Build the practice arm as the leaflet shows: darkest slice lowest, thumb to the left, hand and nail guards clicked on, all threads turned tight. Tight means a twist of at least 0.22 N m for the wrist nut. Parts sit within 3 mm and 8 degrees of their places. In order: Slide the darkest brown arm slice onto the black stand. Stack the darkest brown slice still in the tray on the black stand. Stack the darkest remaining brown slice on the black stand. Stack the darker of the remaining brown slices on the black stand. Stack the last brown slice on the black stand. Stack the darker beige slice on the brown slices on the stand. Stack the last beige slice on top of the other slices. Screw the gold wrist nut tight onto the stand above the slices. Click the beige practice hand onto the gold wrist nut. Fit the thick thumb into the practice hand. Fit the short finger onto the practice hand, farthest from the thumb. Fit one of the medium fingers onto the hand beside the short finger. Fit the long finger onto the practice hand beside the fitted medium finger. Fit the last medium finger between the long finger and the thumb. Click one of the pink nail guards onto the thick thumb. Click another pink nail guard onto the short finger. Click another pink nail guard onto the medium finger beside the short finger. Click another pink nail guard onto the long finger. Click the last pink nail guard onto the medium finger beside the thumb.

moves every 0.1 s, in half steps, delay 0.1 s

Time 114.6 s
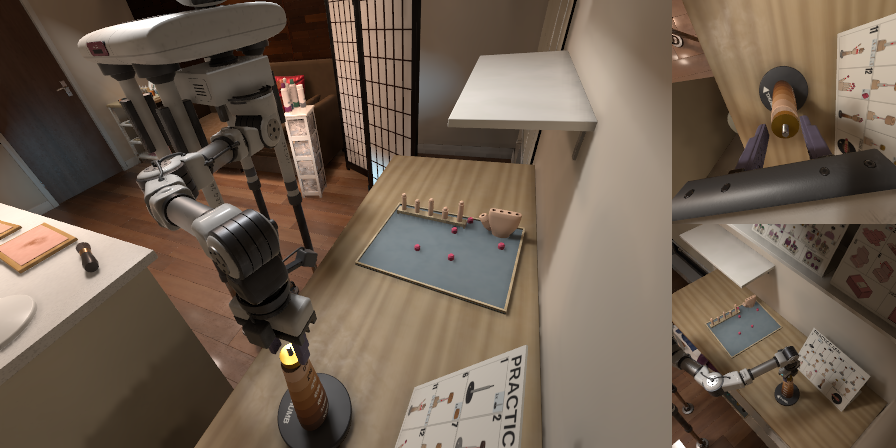C537 R467613319500600499595499469044e406565386

R500500500501414503500
R500500500500456500500
hold
hold
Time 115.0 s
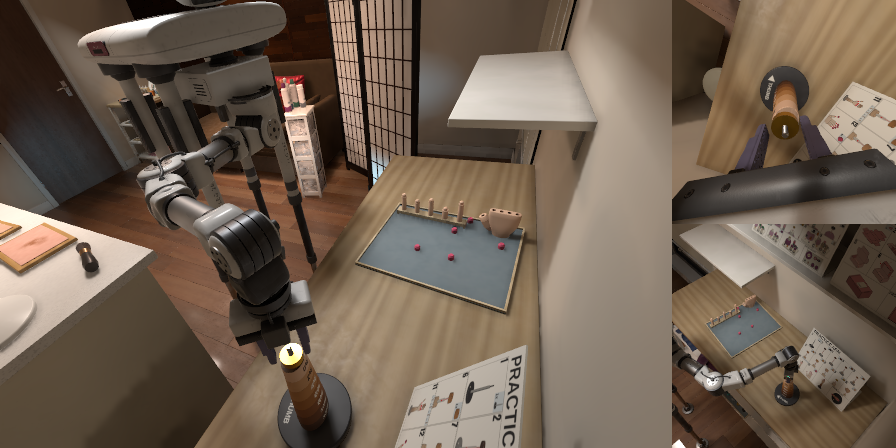C537 R467613319500600499596500527044e407565386

R500500500500500500460
R500500500500500500460
R500500500500500500460
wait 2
R498500499499502502465
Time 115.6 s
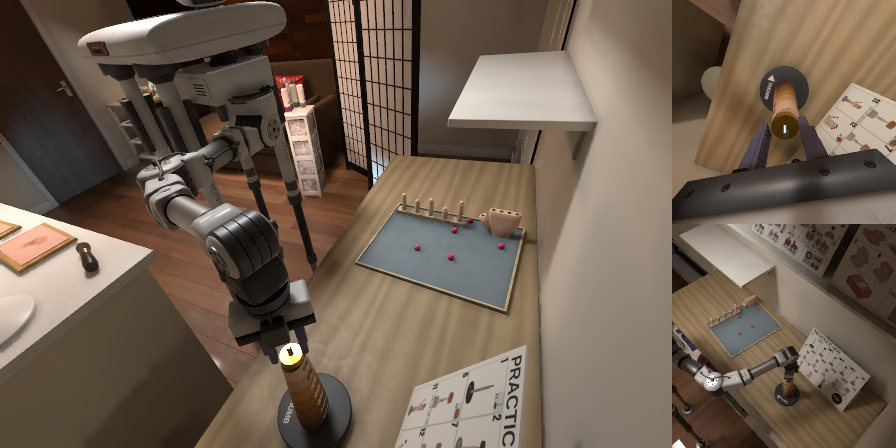C537 R468613319500600499596500527035e407565386

hold
hold
R498500499500524500500
R498500499500564500500
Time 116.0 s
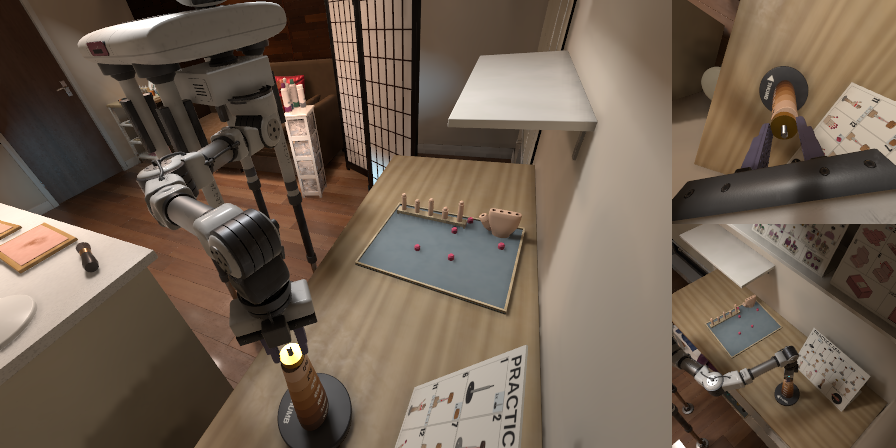C537 R468613319500600499596500527034e407565386

R498500499500596500500
R498500499501608498500e500506500
R497500498501610498500
R496500500501610498500
